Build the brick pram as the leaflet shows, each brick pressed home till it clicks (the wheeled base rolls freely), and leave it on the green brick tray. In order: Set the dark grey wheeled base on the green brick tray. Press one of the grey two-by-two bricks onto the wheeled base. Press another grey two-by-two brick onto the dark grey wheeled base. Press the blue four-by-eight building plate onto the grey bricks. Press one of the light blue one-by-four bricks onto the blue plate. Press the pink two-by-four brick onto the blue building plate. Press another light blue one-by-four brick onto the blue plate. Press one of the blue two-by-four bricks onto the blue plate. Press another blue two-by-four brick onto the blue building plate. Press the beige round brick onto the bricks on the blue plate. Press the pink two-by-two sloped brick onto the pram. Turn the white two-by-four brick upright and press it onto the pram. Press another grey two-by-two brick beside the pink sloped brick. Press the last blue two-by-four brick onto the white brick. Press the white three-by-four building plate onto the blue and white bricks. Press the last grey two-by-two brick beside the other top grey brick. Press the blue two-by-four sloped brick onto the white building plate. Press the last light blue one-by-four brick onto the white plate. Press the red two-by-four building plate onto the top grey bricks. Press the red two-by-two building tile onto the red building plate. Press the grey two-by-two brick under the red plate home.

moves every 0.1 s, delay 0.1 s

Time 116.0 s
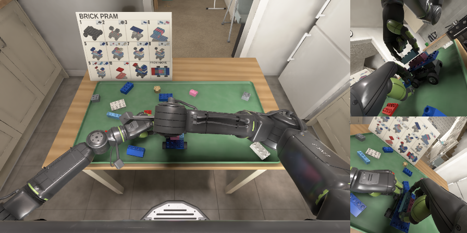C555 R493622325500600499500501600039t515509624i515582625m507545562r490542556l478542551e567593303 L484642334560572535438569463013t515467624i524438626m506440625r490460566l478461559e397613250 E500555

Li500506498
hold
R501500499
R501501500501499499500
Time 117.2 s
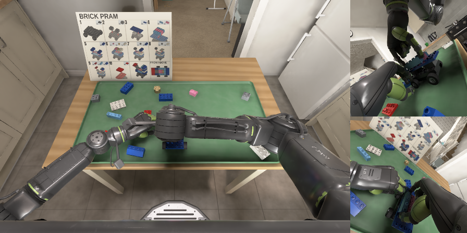C555 R493628325501600500499500600039t515509624i515581625m507545562r490542556l478542551e568596302 L484642334560572535438569463012t515467624i524439625m506440625r490460566l478461559e397613250 E500555

hold
hold
Li499508498
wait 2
R502500500
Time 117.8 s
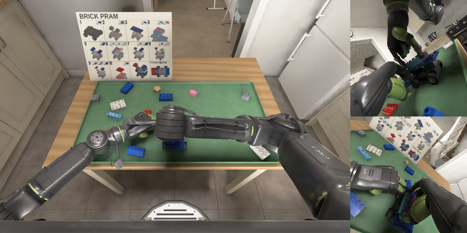C555 R493628325501600500499500600039t515509624i515581625m507545562r490542556l478542551e569596302 L484642334560572535438569463012t515467624i524439626m506440625r490460566l478461559e397613250 E500555

R502500501
R502500501
Li498508498
R502502499
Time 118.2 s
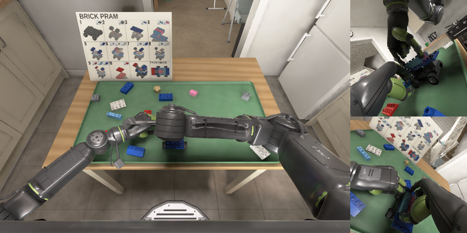C555 R493628325501600500499500600039t515509624i515581625m507545562r490542556l478542551e569595302 L484642334560572536438569463012t515467624i524439626m506440625r490460566l478461559e397613250 E500555

R502504499
R502507499
R502509499
hold
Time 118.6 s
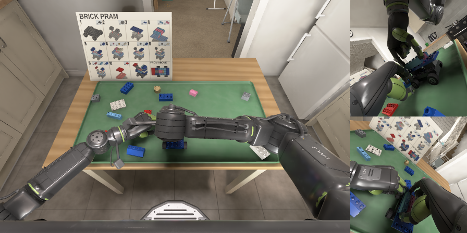C555 R493629325500600501499499600039t515509624i515581625m507545562r490542556l478542551e569596302 L484642334560572536438569464012t515467624i523440626m506440625r490460566l478461559e397613250 E500555

hold
hold
R502502499 Li500507497
R502499499
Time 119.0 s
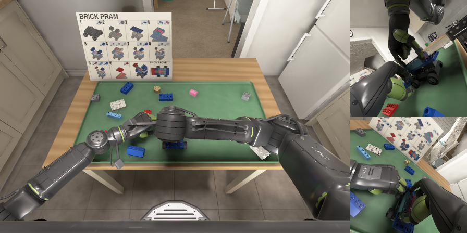C555 R493629325500600500499500600039t515509624i515581625m507545562r490542556l478542551e569596302 L484642334560572536438570464012t515467624i523440626m506440625r490460566l478461559e397613250 E500555

R501499499500500500500
hold
hold
Rt501520498i502481497
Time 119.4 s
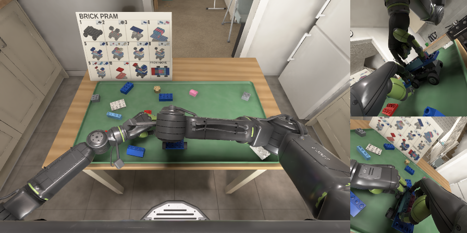C555 R493629325500600500499500600039t515509624i515581625m507545562r490542556l478542551e569596301 L484642334560572535438569463012t515467624i524440625m506440625r490460566l478461559e397613250 E500555

Rt500507500i500494500
Rt500499500i500501500 Li498507498
Rt500497500i500503500
Rt500495500i500505500
Rt500491500i500511500m500499505r500500503l501498502
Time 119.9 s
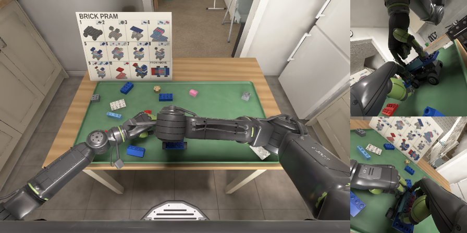C555 R493629325500600500499500600044t515506624i515584625m507545562r490542556l478542551e569596301 L484642334560572535438569463012t515467624i524440625m506440625r490460566l478461559e397613250 E500555

R501499499t500495500i500509500m500499506r500499504l500499503
Rt500498500i500505500m500500506r500498507l501498505
R501498499t500501500m500500506r500500504l500499503 L500502499
R501494499t500501500i500499500m500500505r500500504l501498503 L500500499
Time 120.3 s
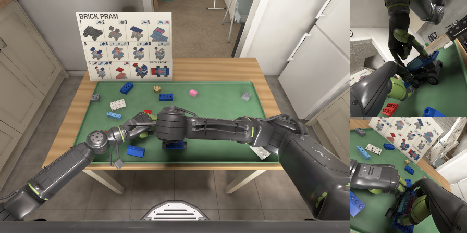C555 R493629325500600500499500600054t515500624i515593625m507544569r490541562l478540555e569596301 L484642334560572535438569463012t515467624i524440625m506440625r490460566l478461559e397613250 E500555

R501489500t500501500m500499504r500500502l501499503 L499497498
R500484499r500500502e498492506 L492491495
R500482499m500500501r500500502e497491507 L486485491
R500487499l500500501 L485482490i500497501
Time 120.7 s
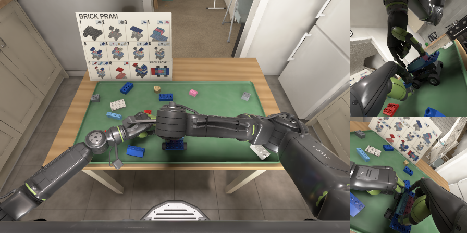C555 R493624325500600500499500600052t515501624i515592625m507543574r490541565l479539558e568593303 L481640332559572535438569463009t515467624i523446623m506440625r490460566l478461559e393610248 E500555

Rr500499501 L487484490i501494502
L493490494i501494502
hold
hold
